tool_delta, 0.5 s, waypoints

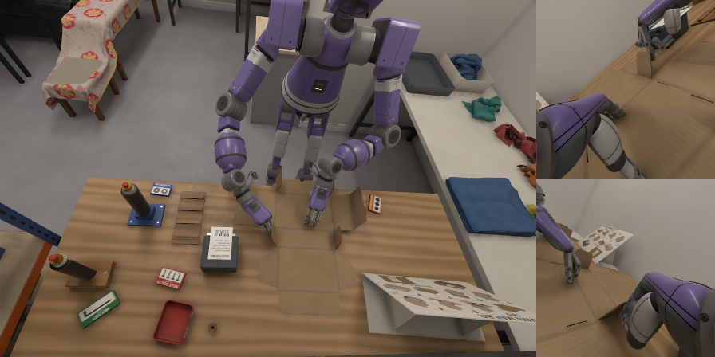R 106 886 343, 35 90 -25, 55 -42 -72, 0, tips 21 44 80, 18 46 124, 6 43 75, -10 40 66. L 286 923 437, -1 100 -3, 22 3 97, 96, tips 15 12 123, 21 -105 125, 4 -108 124, -12 -107 122. Base. Camera 937, 10 84 53, 99 -12 0

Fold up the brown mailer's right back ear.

R552541539528499500500t500501500i499504501m500500500r500500500 L501505519495500500492t505496501i501498499m502504503r500501500 B500500500
